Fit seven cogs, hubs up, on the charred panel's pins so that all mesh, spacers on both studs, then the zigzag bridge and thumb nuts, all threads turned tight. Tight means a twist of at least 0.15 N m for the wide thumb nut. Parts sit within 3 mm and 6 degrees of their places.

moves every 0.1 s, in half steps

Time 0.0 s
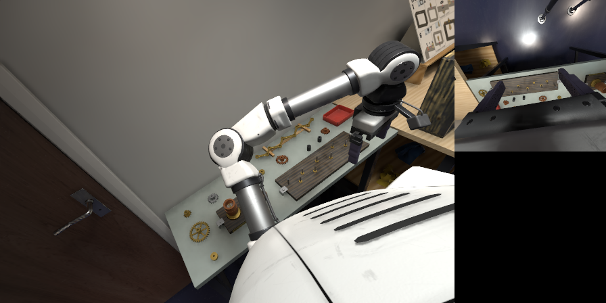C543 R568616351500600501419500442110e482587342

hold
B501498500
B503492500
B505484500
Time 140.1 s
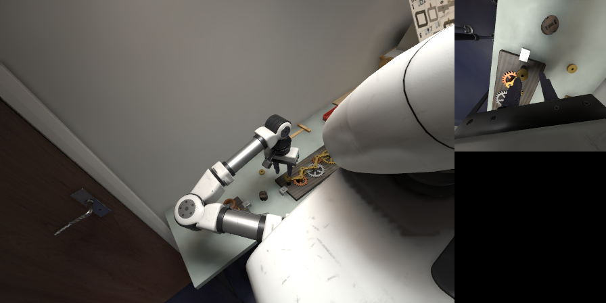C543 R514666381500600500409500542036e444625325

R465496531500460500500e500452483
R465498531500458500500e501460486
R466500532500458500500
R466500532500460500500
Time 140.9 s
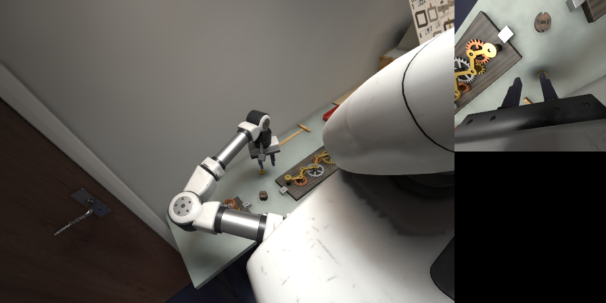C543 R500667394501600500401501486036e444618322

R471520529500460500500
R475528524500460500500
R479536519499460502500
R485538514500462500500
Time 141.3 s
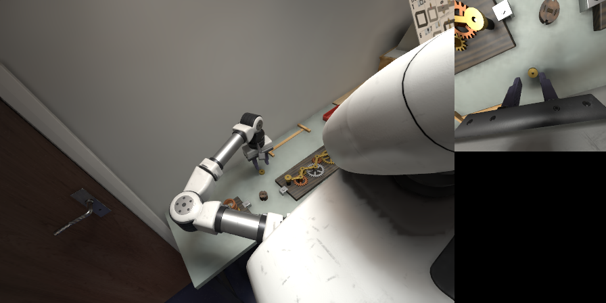C543 R494672399501600499409500459036e444619323

R491538508500468500500
R498534503500476500500
R500522500500486500500
hold
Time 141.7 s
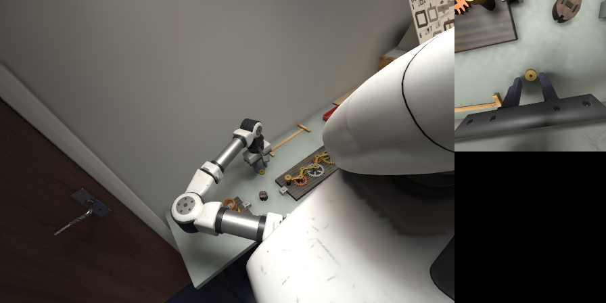C543 R493679400501600500418501443036e444622323

hold
hold
R500514500
R500526500
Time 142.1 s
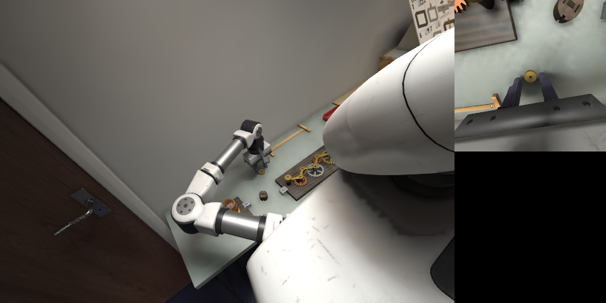C543 R493680400501600499418501443036e444622323

R500530500
R500524500502500501500
R502516501
hold
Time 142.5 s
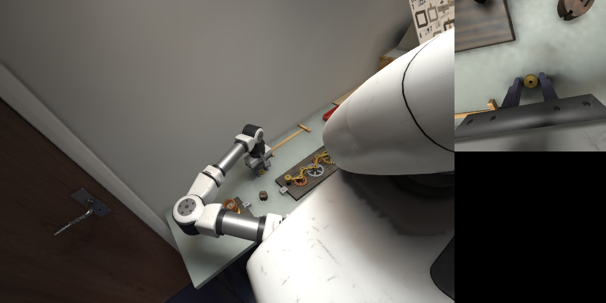C543 R493685400501600500418501443036e444624323

hold
R498500499500500500464
hold
R500500500
hold
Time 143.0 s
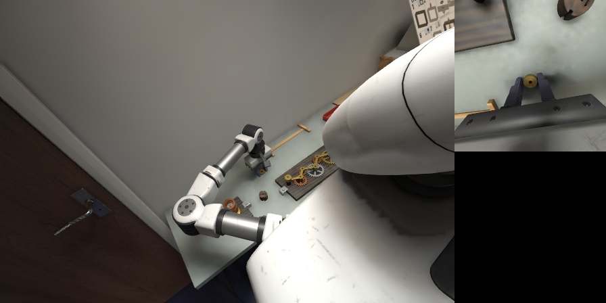C543 R493685400501600500418501443025e444625323

hold
hold
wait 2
R500482500500492500500
R502462501500484500500
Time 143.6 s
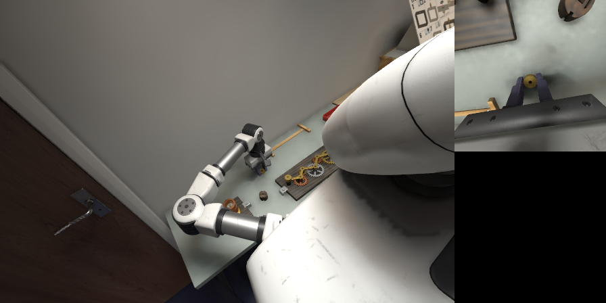C543 R493683400500600500420501440025e444624323

R508446503500472500500
R516442505498466499500
R527444507497462500500
R536450509499462502500
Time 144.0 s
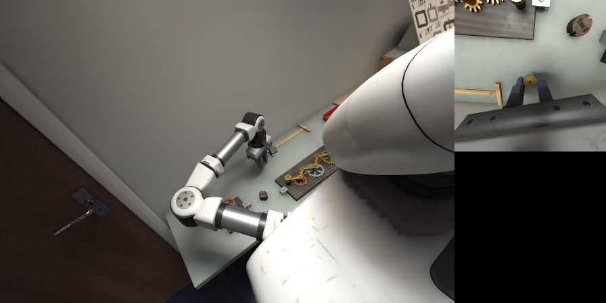C543 R497671401500600500437500423025e445617326

R544458510500460500500
R551464512500460500500
R554470515498462499500
R558476516500462500500
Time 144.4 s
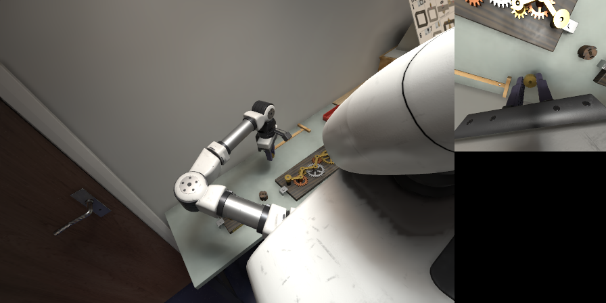C543 R508664404500600499460500408025e449611333

R561482515500462500500
R561486515500462500500
R561490515500460500500
R561494515500460500500
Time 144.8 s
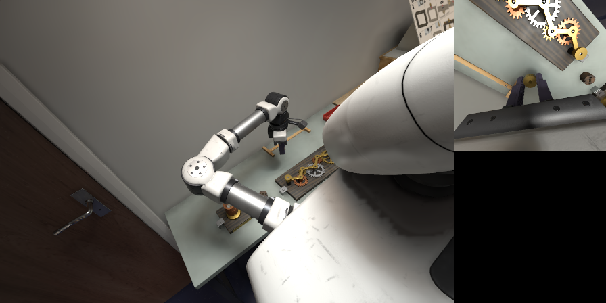C543 R520661407500600500487500401025e455606342

R563496516500462500500
R563498516500462500500
R563498516500460500500
R561500515500460500500
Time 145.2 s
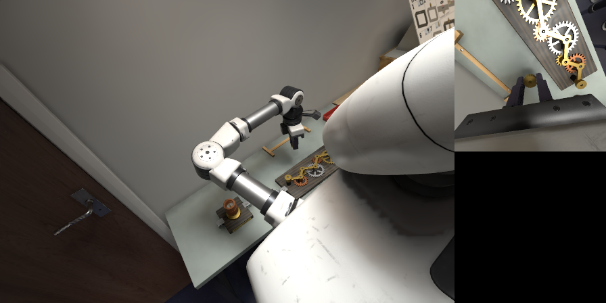C543 R533661410500600500515500401025e462602351

R561500515500462500500
R563500516500462500500
R563498516500462500500
R561500515500460500500
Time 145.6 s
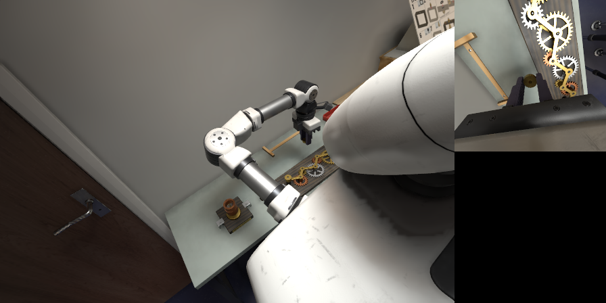C543 R546661414500600500541500409025e471599360

R561500515501462498500e543502539
R563500516501462498500e538524543
R563500516500462500500e545520543
R563500516500460500500e550504537
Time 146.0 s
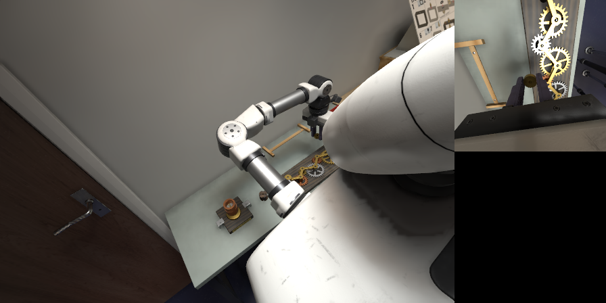C543 R558661417500600500564500423025e480601368

R563500516500460500500e553492532
R561500515500462500500e553492529
R561502515500462500500e556494529
R563502516500462500500
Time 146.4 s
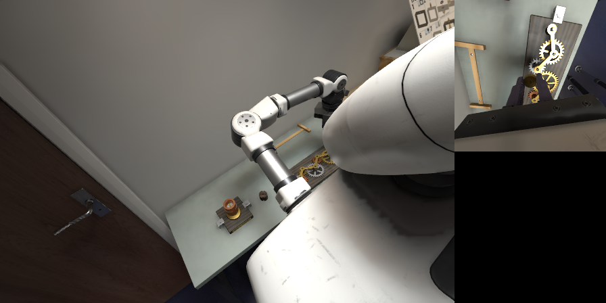C543 R571661420500600499583499444025e490600374

R563502516500460500500
R563502516500460500500
R561506515502462501500
R561510515502462501500
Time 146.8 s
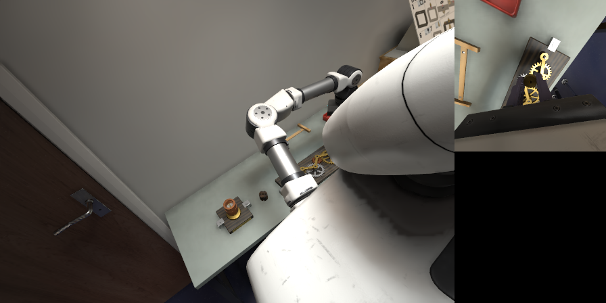C543 R584662423500600500595500469025e502599379

R561514515500462500500
R557518514500464500500
R538524508500472500500
R519526504501482498500
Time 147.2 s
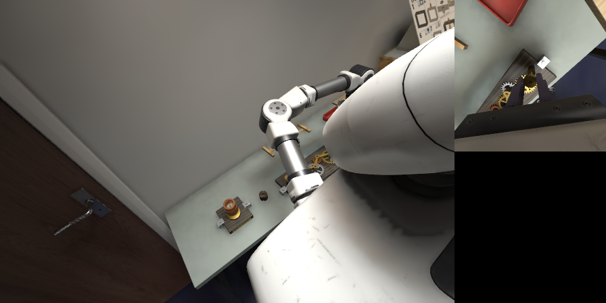C543 R594666426500600499600500491025e513601383

R506518502501492498500
R502508501
hold
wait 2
R500502500
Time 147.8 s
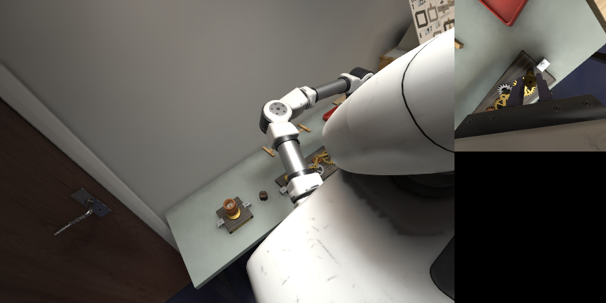C543 R594668426501600500600499493025e514602383

R501506498
R502508497
R501510498
R500510500
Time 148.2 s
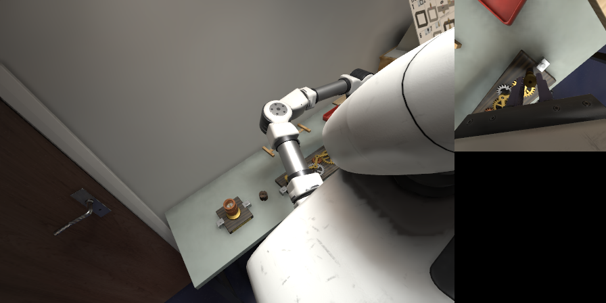C543 R594670426501600500600499493025e514603384

R500510500
R500508500
hold
R500502500500500500500
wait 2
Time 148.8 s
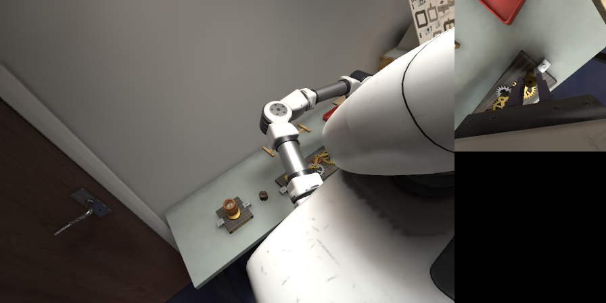C543 R594671426500600500600500493025e514603384

R501502498500542500500
R501502498500586500500
R501502498500610500500
R501502498500612500500
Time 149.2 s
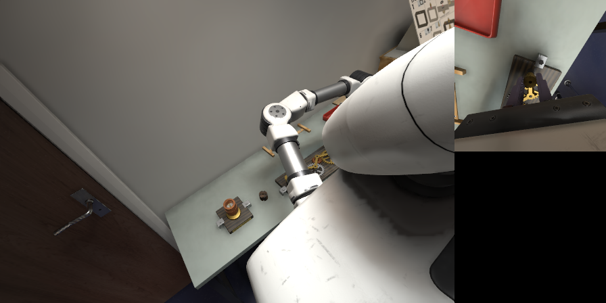C543 R594671426500600500586500449025e513606384

R500502500500612500500
R500502500500612500500
R500502500500612497500
R500502500500612497500
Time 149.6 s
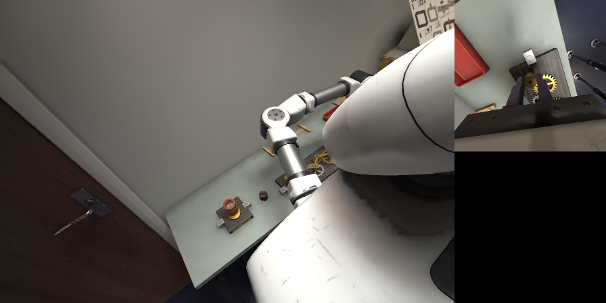C543 R594671426500600500525500403025e512609385

R500502500500610500500
R500502500500610500500
R502502501500612500500
R502502501501612498500
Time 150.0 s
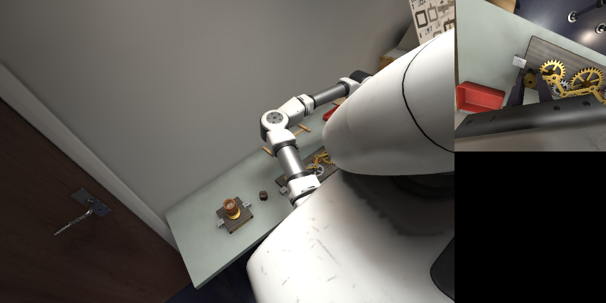C543 R594671425500600500450500413025e512613386

R502502501501612498500
R502500501501612498500
R502500501501612498500
R502500501501612498500
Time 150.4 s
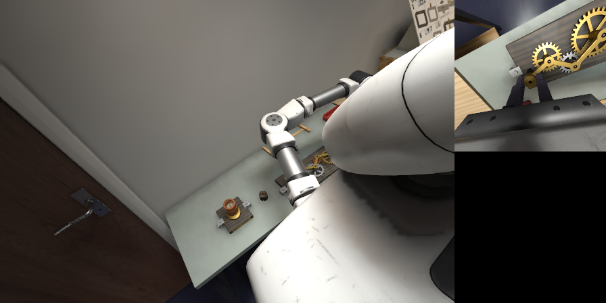C543 R594671425500600500404500473025e512615386

R502500501501612498500
R502500501501612498500
R502500501501612498500
R502500501501606498510
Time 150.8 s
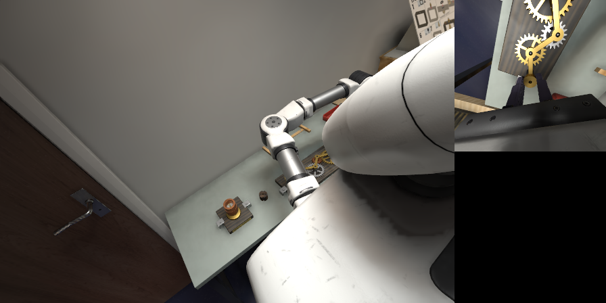C543 R594671425500600500413500549025e512617387

R503500502501574498508
R504500501498538499500
R502500501500514500500
R500500500
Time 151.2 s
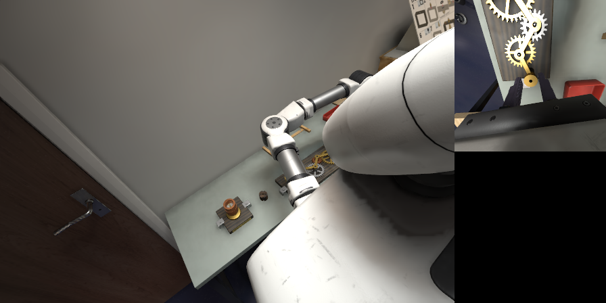C543 R594671426500600500435500576033e512618387

hold
hold
hold
hold
R500500500500456500500
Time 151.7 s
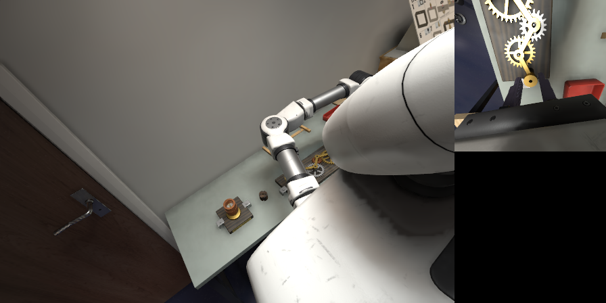C543 R594671426500600500434500575033e512618387

R500500500500410500500
R500500500500388500500
R498500499498386499500
R497500500498386499500
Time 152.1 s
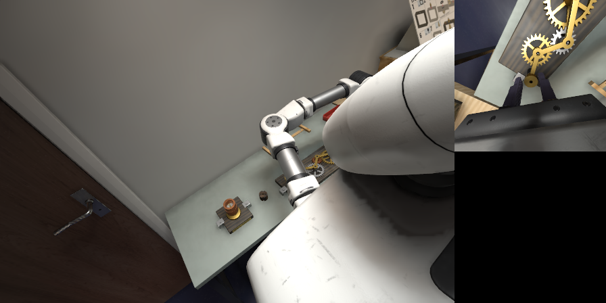C543 R594671425501600500400501507033e512617386

R499500502499386502500
R500498500499386502500
R501500498500386500500
R498500499500386500500
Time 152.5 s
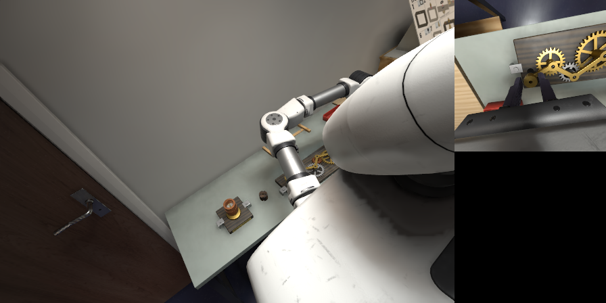C543 R594671425500600500425500433033e512614386

R500500500500388500500
R502498501500388500500
R500500500499386502500
R499500502499386502500
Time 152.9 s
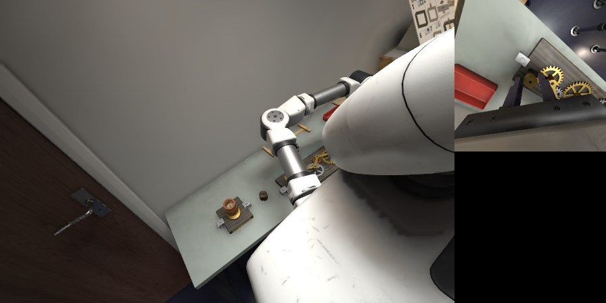C543 R594671426500600500495500400033e512611386

R499500502500386500500
R500500500500386500500
R498500499500386500500
R500500500500386500500
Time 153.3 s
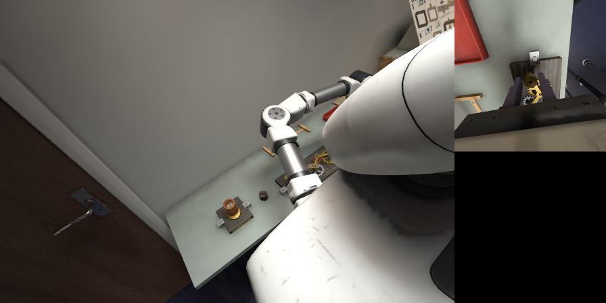C543 R594671426500600500568500427033e513607385

R500500500500386500500
R500498500500386500500
R500500500500386500500
R497500500499386502500
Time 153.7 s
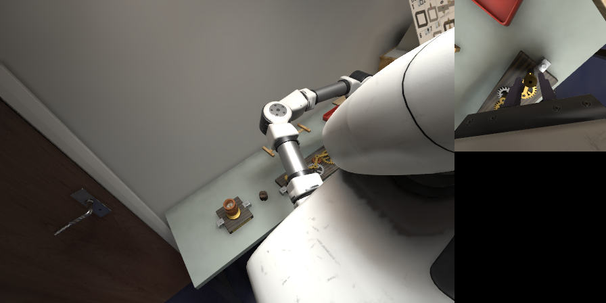C543 R594671426500600500600500498033e513603384

R500500500499388502500
R500500500499388502500
R500498500500386500500e500498500
R500498500500386500500e496506502
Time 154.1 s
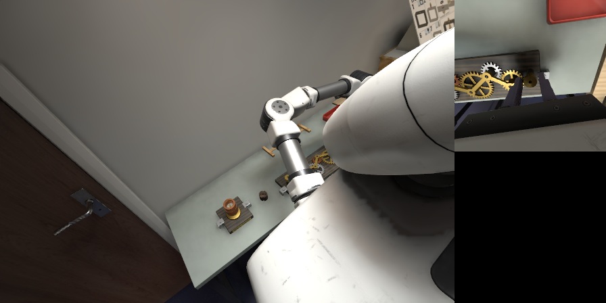C543 R594671426500600500571500570033e514600383

R500500500500386500500
R500502500499386502500
R500500500499394502467
R500498500500436500500
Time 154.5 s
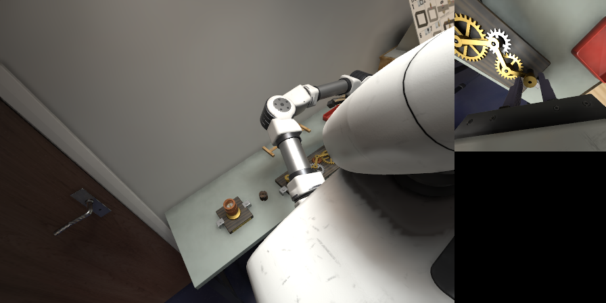C543 R594671426500600500504500600033e515598382

R500500500500490500500
R500500500500548500500
R499500502500588500500
R499500502501608498500
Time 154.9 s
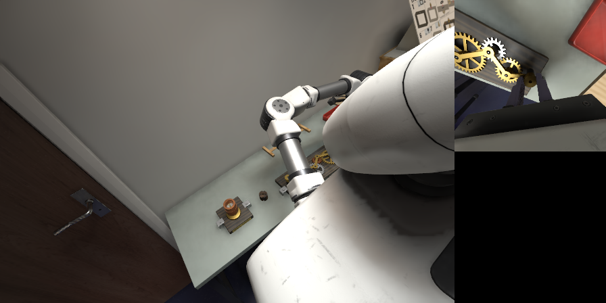C543 R594671426500600500541500591024e515599383

R500500500501612498500
R500500500501614498500
R500500500501614498500
R500500500501612498500
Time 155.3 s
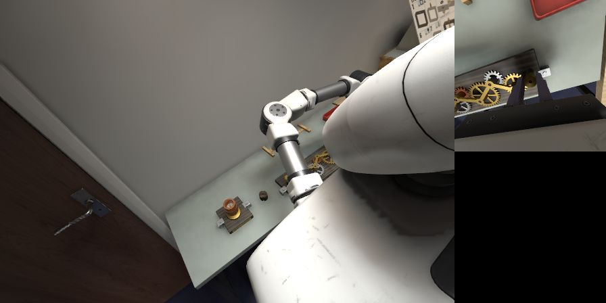C543 R594671426500600500594500535024e513604384

R500500500501612498500
R500500500501612498500
R500500500500612500500
R500500500500612500500
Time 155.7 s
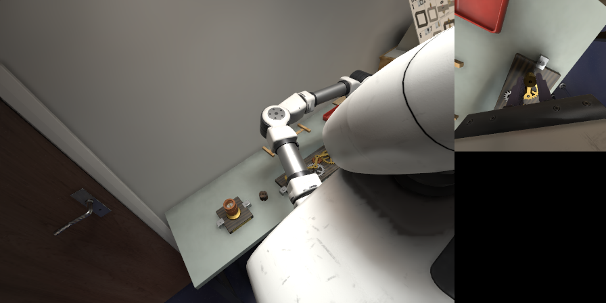C543 R594671426500600500591500459024e513608385

R500500500500614497500
R500500500500614497500
R500500500500612500500
R500500500500612500500
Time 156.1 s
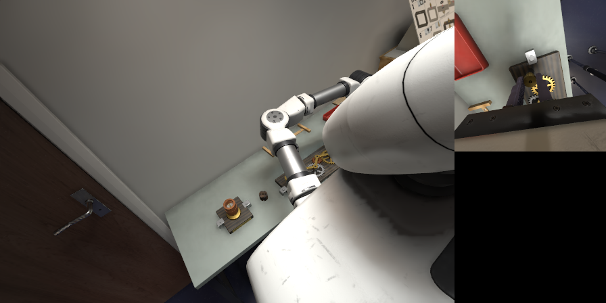C543 R594671426500600500534500406024e512611386

R500500500500612500500
R499500502501612498500
R499500502501612498500
R499500502500614500500
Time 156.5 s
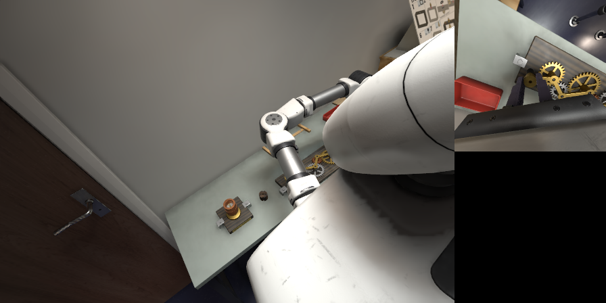C543 R594671426500600500457500409024e512614386

R499500502500614500500
R499500502500612500500
R499500502501612498500
R499500502501612498500
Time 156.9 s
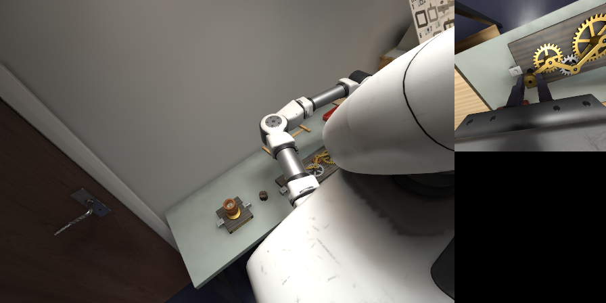C543 R594671425500600500406500467024e512617386

R499500502501612498500
R500502503501612498500
R500502503501612498500
R500500503501612498500
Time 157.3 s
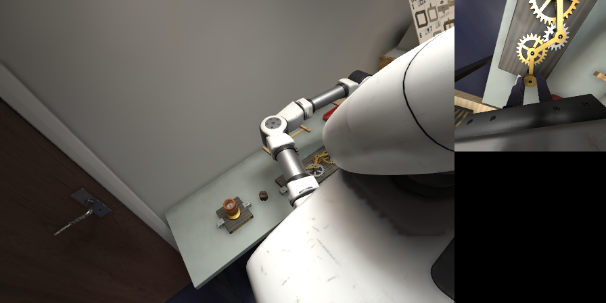C543 R594671425500600499410500543024e512618387

R500500503501606498510
R502500501501576498509
R502500501501540498500
hold
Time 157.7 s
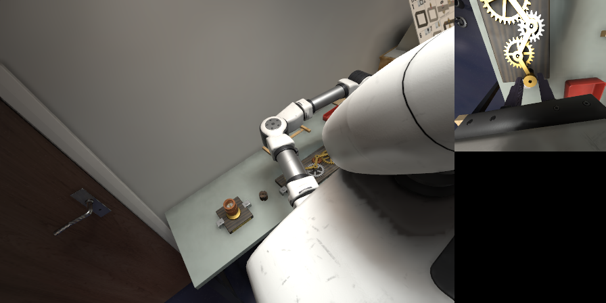C543 R594671426500600500438500579034e512620387

hold
R500502500500500500500
hold
hold
hold
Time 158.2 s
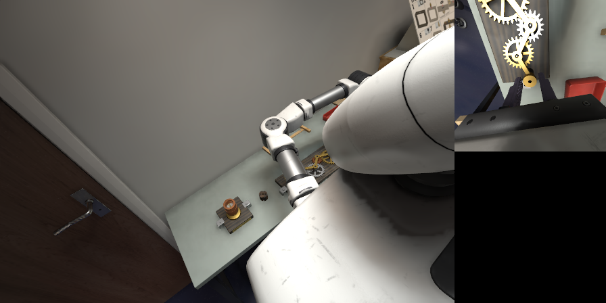C543 R594671426500600500439501579033e512620387

R500498500500454500500
R500498500500410500500
R500500500499386502500
R500500500499386502500
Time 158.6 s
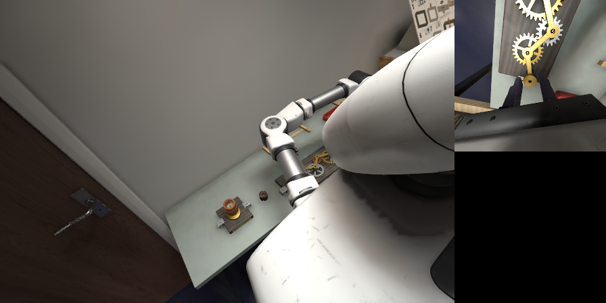C543 R594671426500600500408500540033e512618387

R500500500500384500500
R500500500500384500500
R500500500500384500500e500498500
R500500500499386502500
